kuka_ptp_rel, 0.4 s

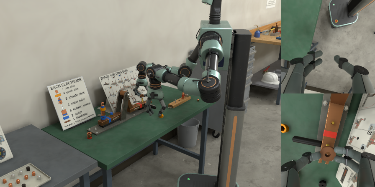R joints 21 1 77 1 -98 15, 534 -242 107, 0 0 -100, 97 -26 0, 29, tips 0 -24 130, 12 22 131, -12 21 131. L joints -12 65 129 64 -96 21, 344 364 259, -1 -2 -100, -97 25 1, 29, tips 0 24 145, 12 -22 146, -12 -22 146. Torso joints 825. Base. Camera 137 1819 940, 18 -92 -36, -98 -19 -1

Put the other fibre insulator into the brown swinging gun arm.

R: PTP_REL {A1 -0.20, A2 0.06, A3 -2.77, A4 0.05, A5 2.97, A6 -0.06}
R: GRIP(14.0)
L: GRIP(29.2)
